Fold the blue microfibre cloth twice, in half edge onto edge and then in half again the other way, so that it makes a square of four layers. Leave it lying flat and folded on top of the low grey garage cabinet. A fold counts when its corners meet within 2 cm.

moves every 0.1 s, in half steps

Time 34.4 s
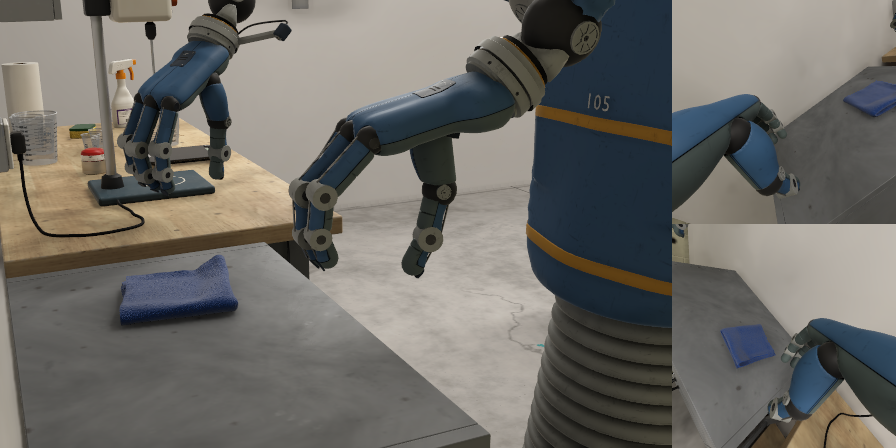C516 R436574589500600500437500422091t527517698i537633700m507633699r478634694e516435672 L507569468475597494593526525090t526484698i537367699m507367699r478367694e609419477

hold
hold
hold
hold
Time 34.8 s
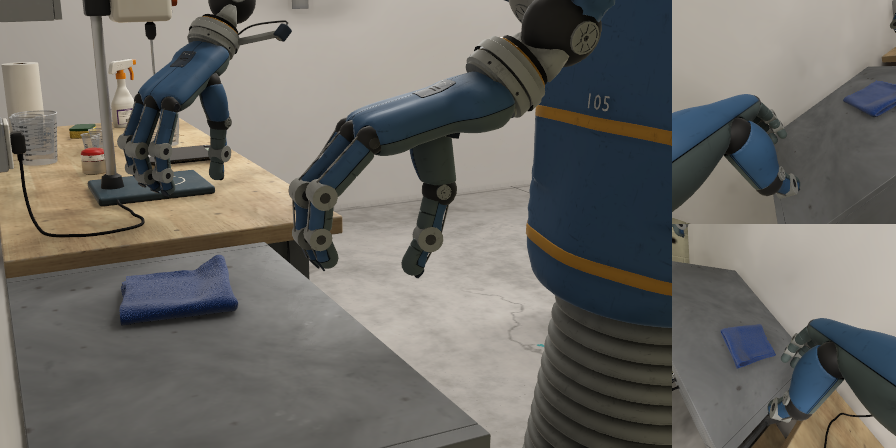C516 R436574589500600500437500422091t527517698i537633700m507633699r478634694e516435672 L507569468475597494593526525090t526484698i537367699m507367699r478367694e609419477

hold
hold
hold
hold
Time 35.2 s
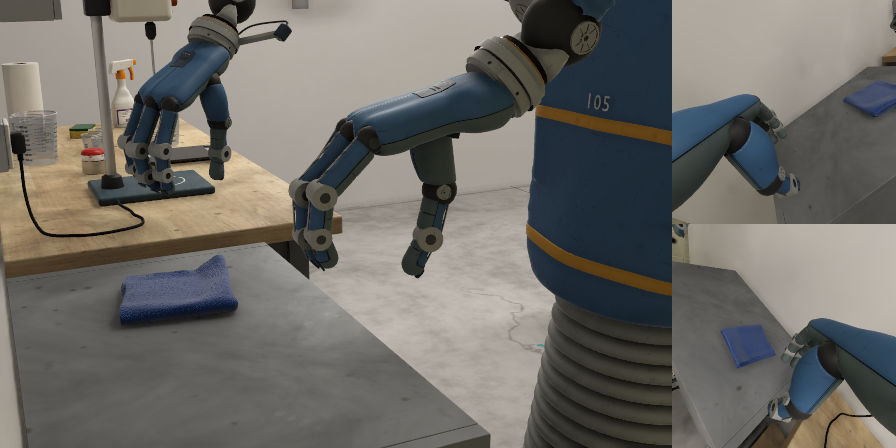C516 R436574589500600500437500422091t527517698i537633700m507633699r478634694e516435672 L507569468475597494593526525090t526484698i537367699m507367699r478367694e609419477

done
